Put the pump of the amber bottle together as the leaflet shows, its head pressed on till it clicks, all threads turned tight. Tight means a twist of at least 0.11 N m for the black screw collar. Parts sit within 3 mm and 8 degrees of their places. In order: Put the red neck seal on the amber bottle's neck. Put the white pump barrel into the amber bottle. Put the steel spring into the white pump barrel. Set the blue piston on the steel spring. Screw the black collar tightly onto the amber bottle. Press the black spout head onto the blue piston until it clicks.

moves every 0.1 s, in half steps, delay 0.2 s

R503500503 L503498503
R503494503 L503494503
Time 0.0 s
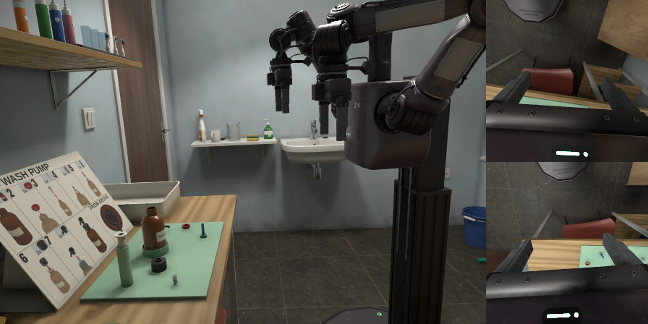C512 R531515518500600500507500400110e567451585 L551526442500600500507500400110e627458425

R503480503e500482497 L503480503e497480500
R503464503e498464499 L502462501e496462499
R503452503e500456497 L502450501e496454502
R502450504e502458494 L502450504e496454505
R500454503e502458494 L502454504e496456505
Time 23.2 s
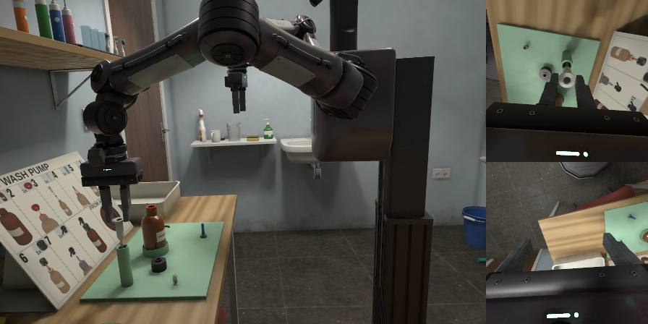C512 R496514539500600500483500402110e560442582 L430556414499600500400499497026e498471385

L510430539e501456540
L514456571e493466546
L518472595e488470552
L519478603e487474557
L520480605e489476561
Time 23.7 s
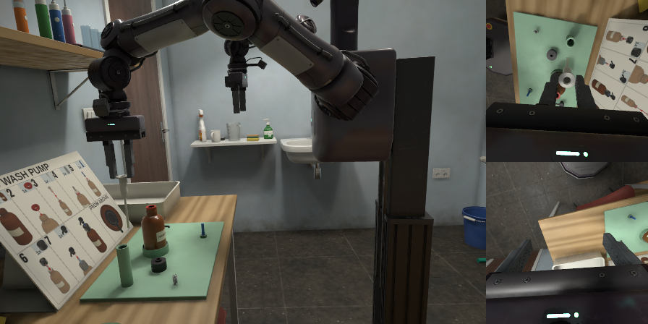C512 R496514539500600500483500402110e560442582 L432539428500600499400500497026e499460394

L520482599e491478562
L516488575e489488548
L510496547e490498531
L505502519
L503502503
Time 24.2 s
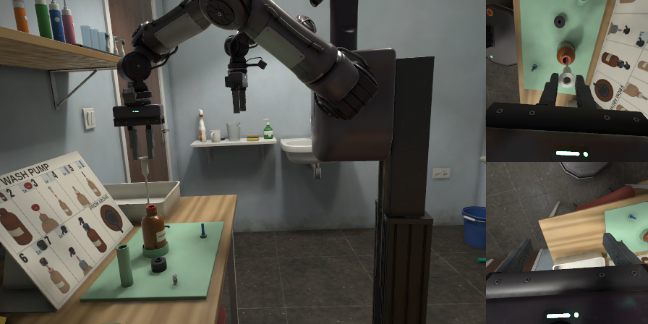C512 R496514540500600500483500402110e560442582 L436535452499600499400499496026e497455407

hold
hold
hold
hold
L503514500
L503536500
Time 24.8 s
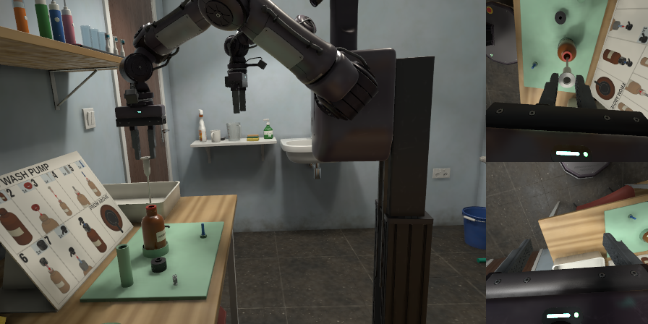C512 R496514540500600500483500402110e560442582 L436535452500600500400500497026e497455407

L501564498
L501582498
L501580498
L501568498
L503556500
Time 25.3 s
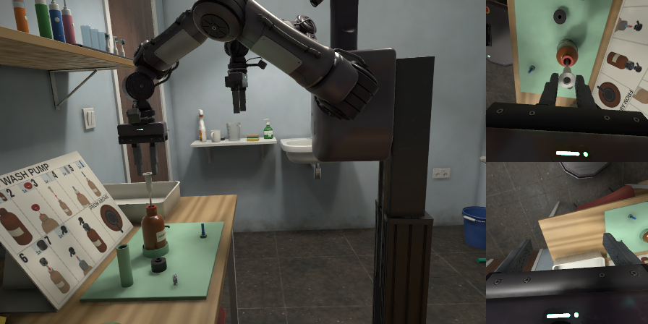C512 R496514540500600500483500402110e560442582 L436553452500600500400500497026e492463405

L506548499
L503540500
L501532498e486528501
L503518500
hold
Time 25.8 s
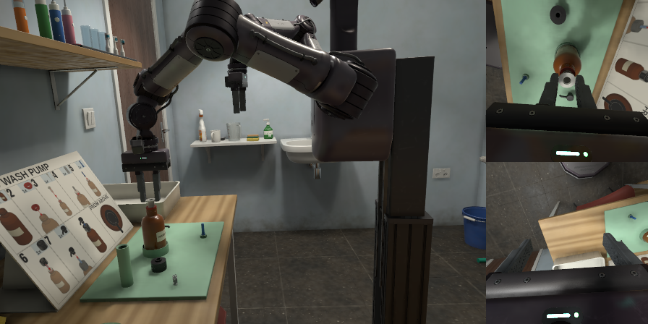C512 R496514540500600500483500402110e560442582 L436565452500600500400500497026e489471404

hold
L503496500
hold
hold
L503498500500500500517
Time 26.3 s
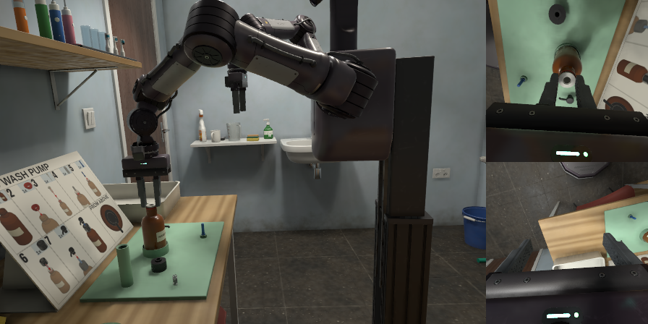C512 R496514540500600500483500402110e560442582 L436567452499600500400499497026e489471404

hold
hold
hold
hold
hold
L501490498
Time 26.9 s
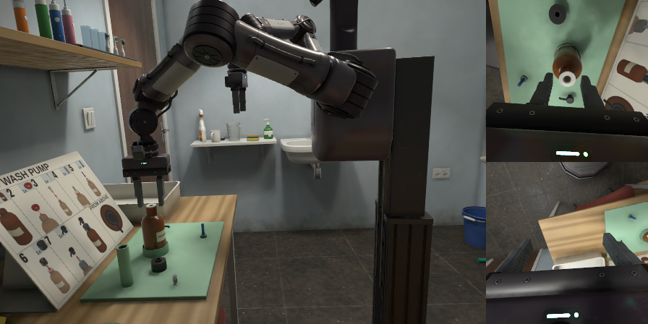C512 R496514540500600500483500402110e560442582 L436567452500600500400500497043e489471404

L503476497
L510472488500500500486
L520484470
L529504446
L541526425
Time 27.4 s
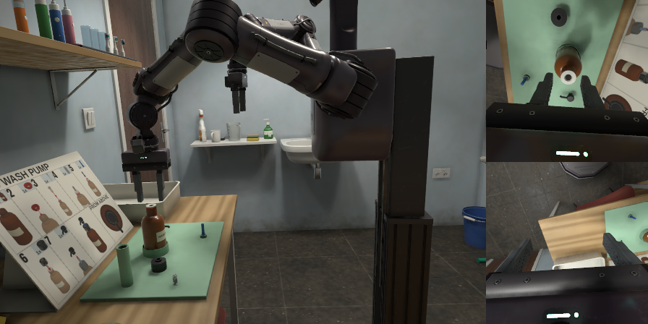C512 R496514540500600500483500402110e560442582 L438562449499600500400499497043e491469400

L547538414
L549542411e535534423
L548542413e541538425
L550540414e545542429
L545544423e542546439
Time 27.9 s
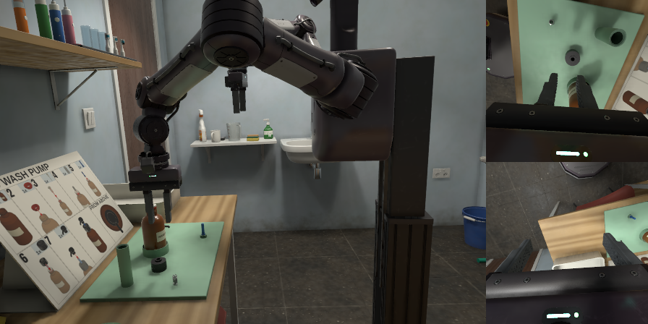C512 R496514539500600500483500402110e560442582 L451574424499600500400499497029e501476378

L537554439e530546457
L523554462e515542476
L509546486e499528494
L501528498e491516505
L502510501
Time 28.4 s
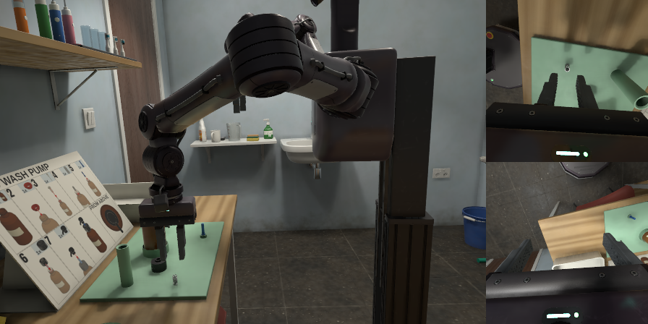C512 R496514539500600500483500402110e559442582 L457587412500600500400500497029e509487367

hold
hold
hold
hold
hold
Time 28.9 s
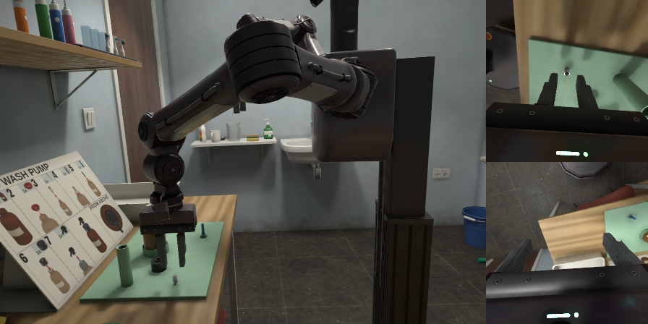C512 R496514539500600500483500402110e560442582 L457588412500600500400500497029e508488367

L500498503
hold
hold
hold
L503514503
L503528503e492520504
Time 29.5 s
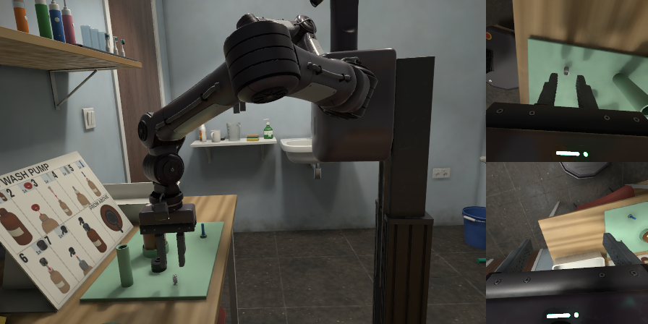C512 R496514539500600500483500402110e560442582 L457588412500600500400500497029e508488368

L503534500e492522504
L503530500e491514505
L503518500500500500500e491508505
hold
hold
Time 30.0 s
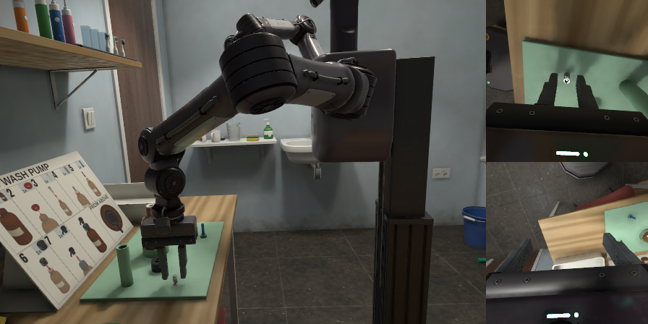C512 R496514539500600500483500402110e559442582 L457596412500600500400500497029e506492368

L502498501500500500480
hold
hold
hold
hold
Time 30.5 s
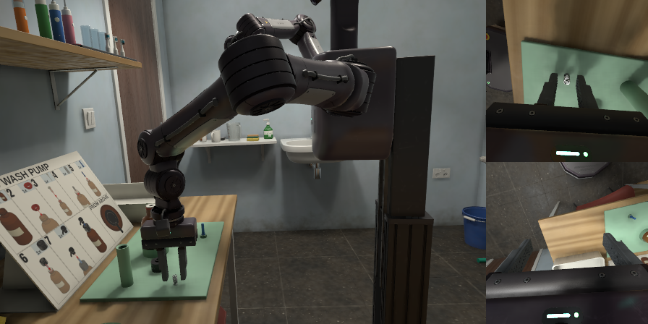C512 R496514539500600500483500402110e559442583 L457596412500600500400500497023e506492368

hold
L503494503
L502484501
L502468501
L502444501
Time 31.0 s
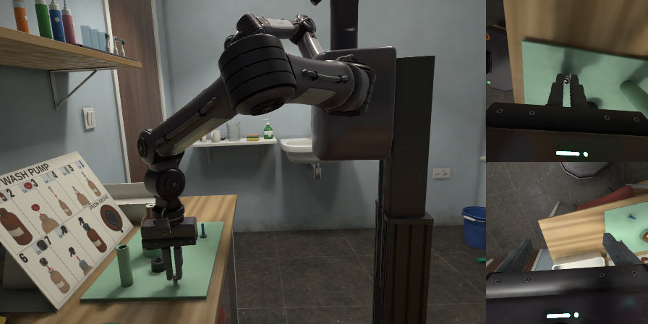C512 R496514539500600500483500402110e559442582 L457594412500600500400500497010e507492368

L499426507
L490428528
L479438548
L468446564e455466551
L462452575e451466560
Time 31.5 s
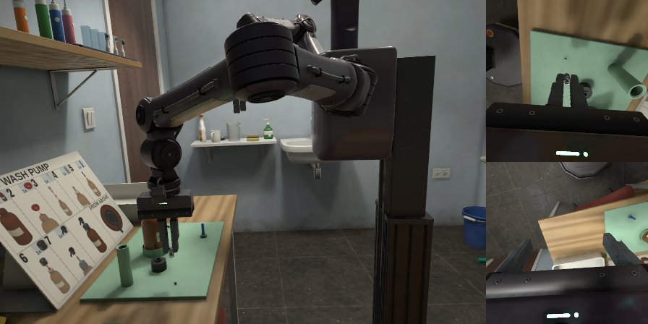C512 R496514539500600500483500402110e559442582 L455577418500600500400500497010e506487370

L461452576e452456572
L464452576e455460574
L464452576e462460578
L463456573e467460581
L466460567e472472575
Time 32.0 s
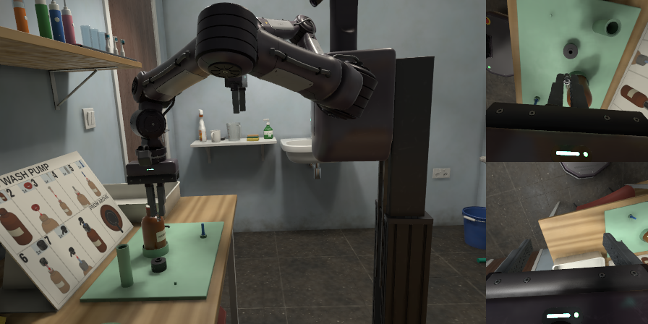C512 R496514540500600500483500402110e560442582 L442563441500600500400500497010e494476388

L470468558e477486566
L481488539
L492504519
L499508504
L501502498502500501500
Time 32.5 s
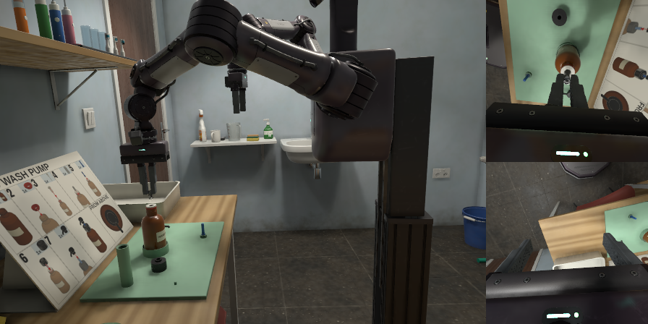C512 R496514540500600500483500402110e560442582 L436559452500600499400500497010e489472402

hold
hold
hold
hold
hold
hold
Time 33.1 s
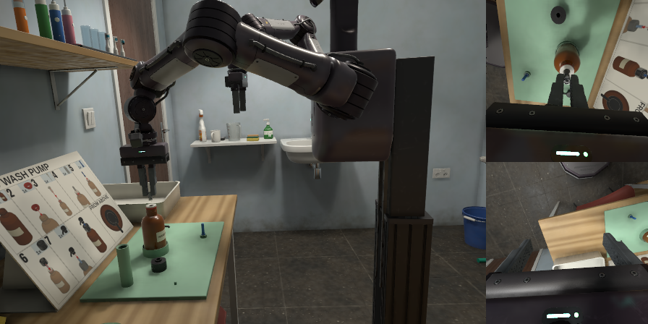C512 R496514540500600500483500402110e560442582 L436559452500600500400500497010e489472402

hold
L504508498
L503516497
L503520497
L503520500
L503518500
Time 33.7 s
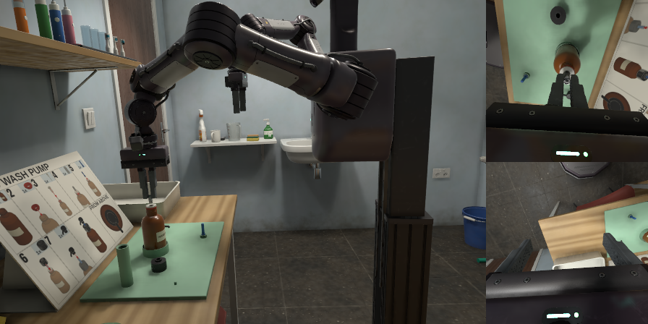C512 R496514540500600500483500402110e560442582 L436563452500600500400500497010e489473402

L503514500
L503508500
hold
hold
L503498500500500500513
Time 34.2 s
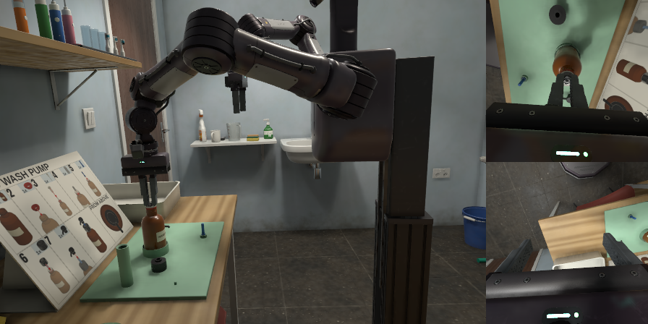C512 R496514540500600500483500402110e560442582 L436566452500600500400500497010e488475402

hold
hold
hold
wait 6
L503498500
L509490502
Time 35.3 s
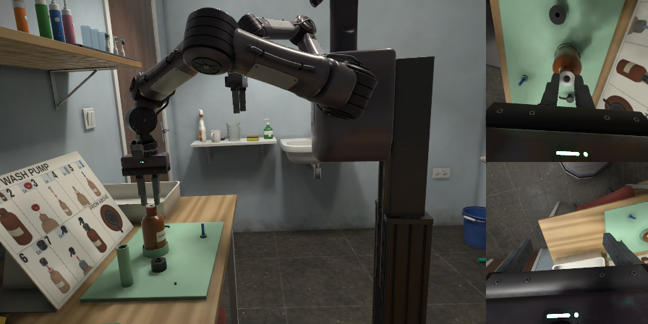C512 R496514540500600500483500402110e560442582 L436566452500600500400500497023e488475402

L516484508500500500504
L539486524
L561492542
L576500552e499494507
L582508554
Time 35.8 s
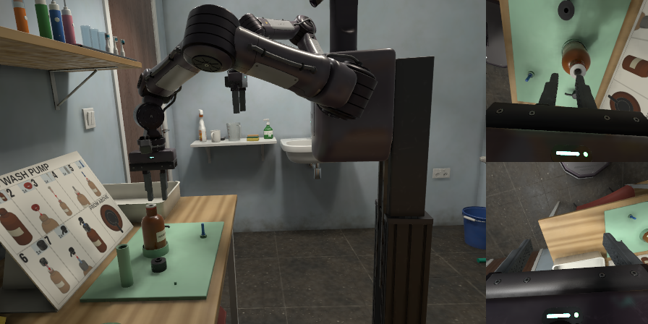C512 R496514540500600500483500402110e560442582 L444563457500600500400500497027e489474401

L579524555
L572544548
L553564536
L535574521
L518560510e486530520
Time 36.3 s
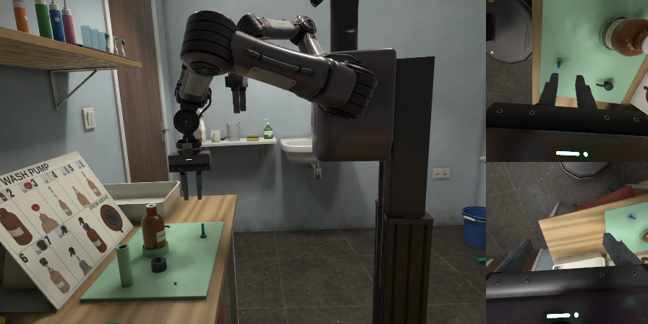C512 R496514540500600500483500402110e560442582 L463573471500600500400500497027e486478405

L507538504e493516512
L503518500
hold
hold
hold
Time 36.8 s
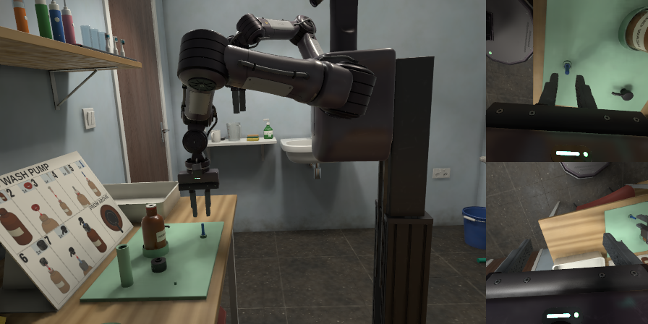C512 R496514540500600500483500402110e560442582 L466583472500600500400500497027e484482407

L501508498
L501520498
L503530500
L503536500
L503534497
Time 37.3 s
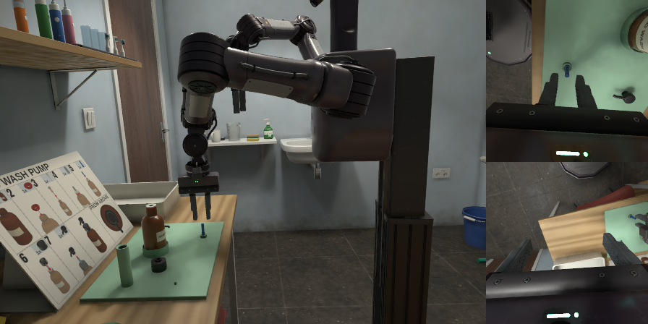C512 R496514540500600500483500402110e560442582 L466587472500600500400500496027e483485408

L501524498
L501512498
hold
hold
L503498500500500500480
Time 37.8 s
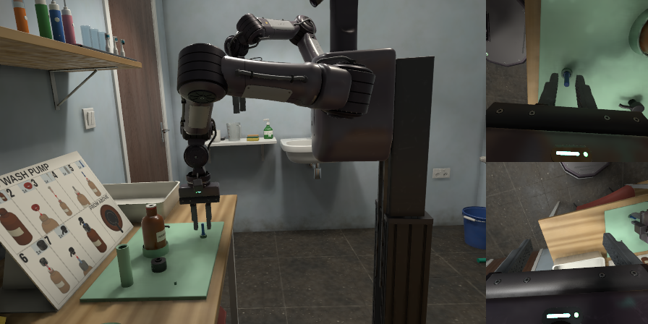C512 R496514540500600500483500402110e560442582 L466593472500600500400500497027e483488409

hold
hold
hold
hold
hold
L503496500
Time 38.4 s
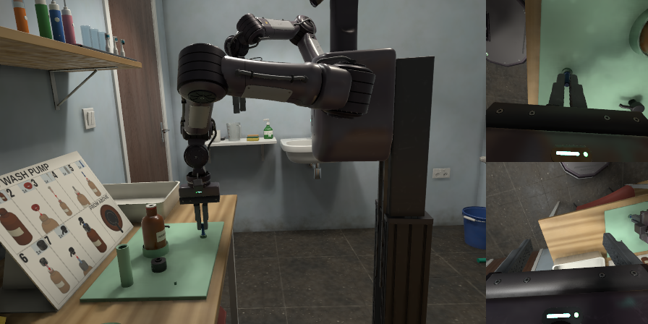C512 R496514540500600500483500402110e560442582 L466593472500600500400500497007e483488409

L503482500500500500497
L501464498
L501438498e509462492
L500416497
L486414489
L471424476
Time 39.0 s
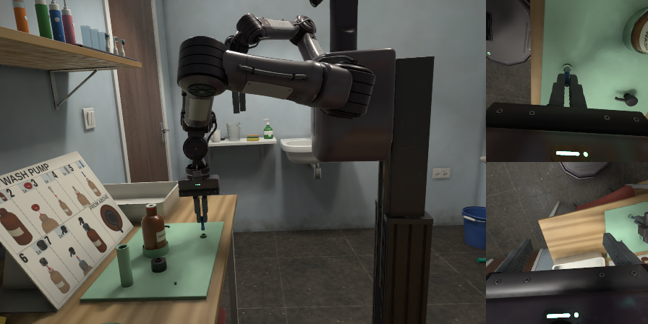C512 R496514540500600500483500402110e560442582 L465580472500600500400500497007e485481407

L451436462
L434448451
L425452446e514466496
L427452448e515458507
L433454453e510472510
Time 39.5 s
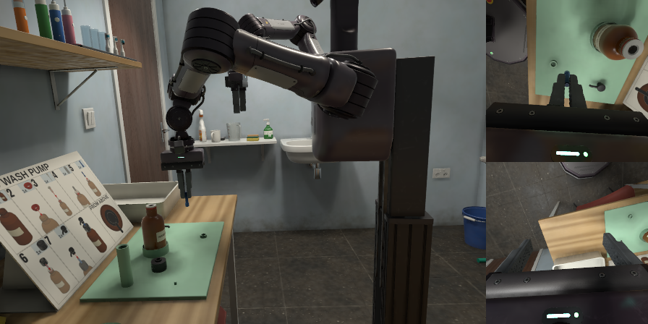C512 R496514540500600500483500402110e559442582 L453564463501600500400501496007e489472401

L442464458e503486513
L462484471
L480502484
L494508492
hold
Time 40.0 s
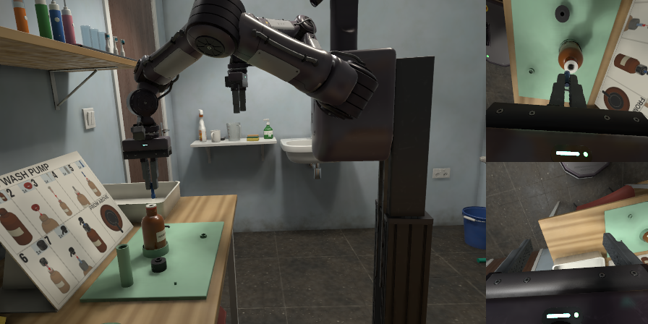C512 R496514540500600500483500402110e560442582 L437556452501600500400501497007e490468403

hold
hold
hold
L503508500
L503518500
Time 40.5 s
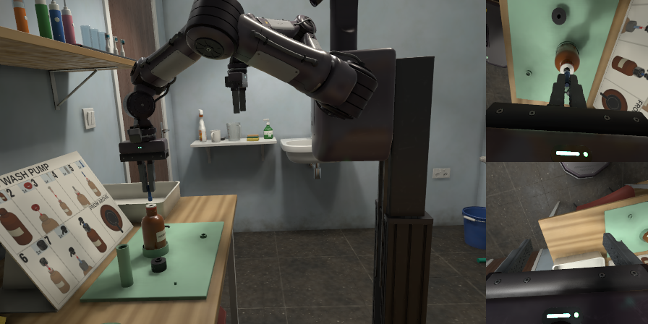C512 R496514540500600500483500402110e560442582 L436557452500600500400500497007e490468403

L503524500
L503522500
L503520500
L504520498
L504516498
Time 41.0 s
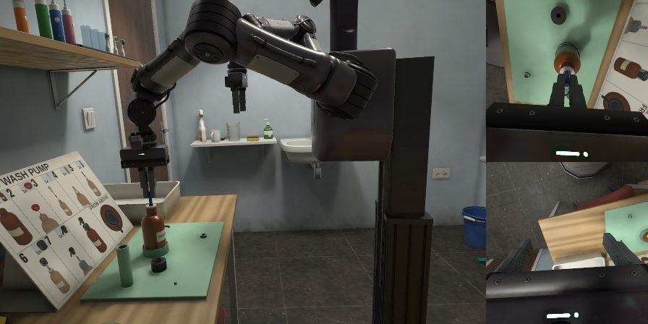C512 R496514540500600500483500402110e560442582 L436562452500600500400500497007e489471403

hold
hold
L503506500
L503502500500500500516
hold
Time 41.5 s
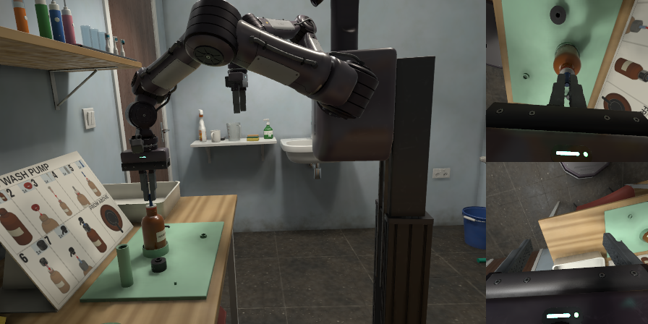C512 R496514540500600500483500402110e559442582 L436563452500600500400500496007e489471403

hold
hold
L503500500
hold
hold
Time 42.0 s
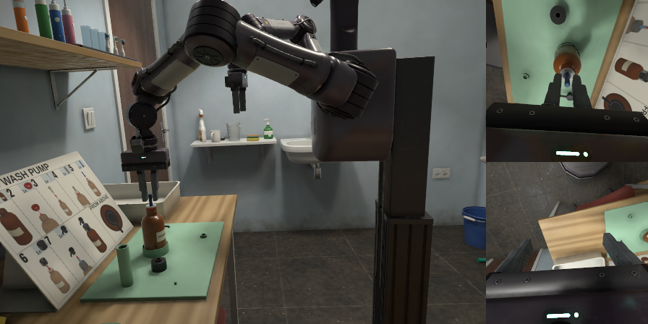C512 R496514540500600500483500402110e560442582 L436563452500600500400500497023e489471403

L505488497
L506482489500500500530
L513488469
L522498445
L527514429
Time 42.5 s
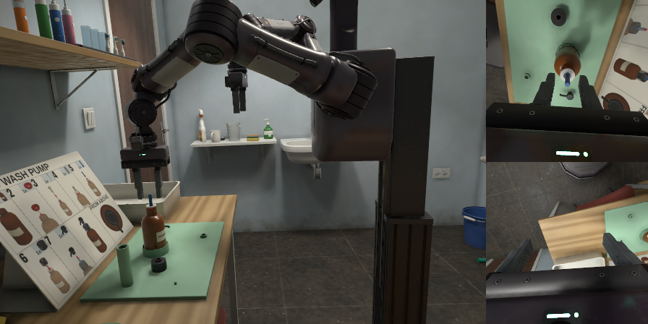C512 R496514540500600500483500402110e560442582 L438561447500600500400500497053e490470400

L528532422e524512445
L525556435e514520460
L518574456e501542470
L512584473e491558480
L506580487e486556491
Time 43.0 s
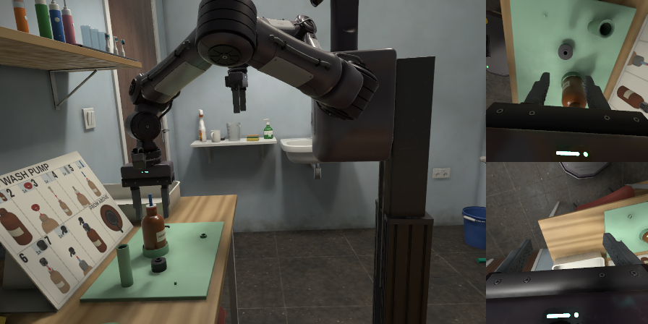C512 R496514539500600500483500402110e560442582 L444575431500600500400500497053e496476385

L504558495e488544498
L504534498e492532501
L503514500e495514503
hold
hold
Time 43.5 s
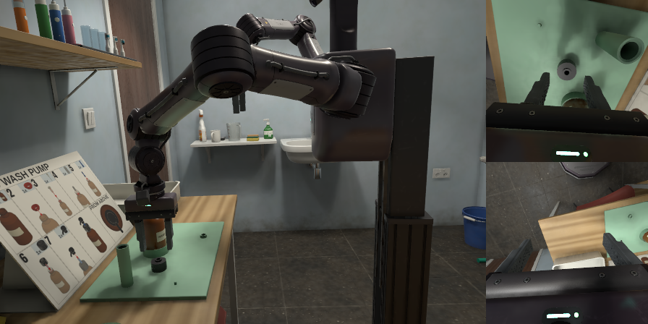C512 R496514540500600500483500402110e560442582 L444587429500600500400500496053e494486384

hold
L502508501
L502520501
L502532501
L503536500
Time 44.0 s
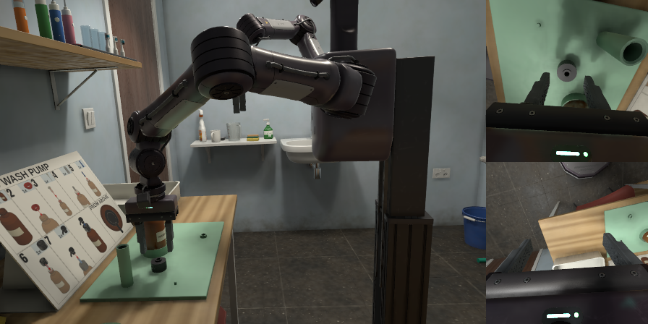C512 R496514540500600500483500402110e560442582 L444589430500600500400500496053e493487384

L503532500
L503522500
L503512503
L502502501
hold
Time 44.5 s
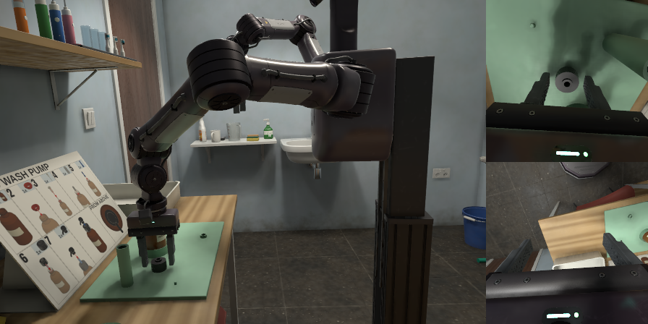C512 R496514540500600500483500402110e560442582 L444597430500600500400500497053e492491385

L503498500500500500477
hold
hold
hold
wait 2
R501500498500500500470 L503496500
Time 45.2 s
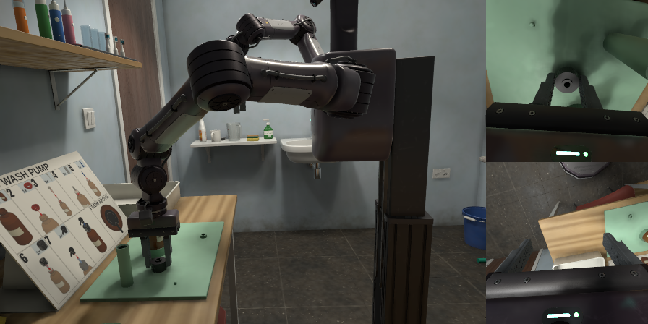C512 R496514540500600500483500402110e560442582 L444597430500600500400500497035e492491385

R496508489499496504500 L503482500500496500500
R487518474497494510500 L502462501500490500493
R477532455496488517500 L502442501500478500504
R467542439494484523500e459526513 L503430500500468500500e511472493
R460548429491482526500e449532512 L503424500500464500500
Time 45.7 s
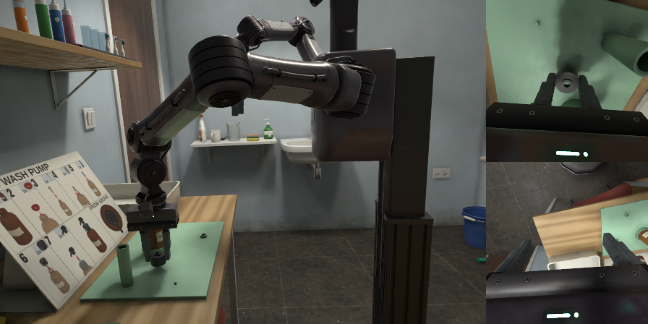C512 R493518534493600499488498401099e557444583 L444589430500600500401500488035e493488384

R458550425492480529500e440536507 L500424503500464500500
R458550425492480529500 L501430506500464500500
R460550426492480529500 L501436508500464500500
R461548424492480529500 L498442512500466500500e497472516
R461548424492480529500 L496446517500466500500e495462525
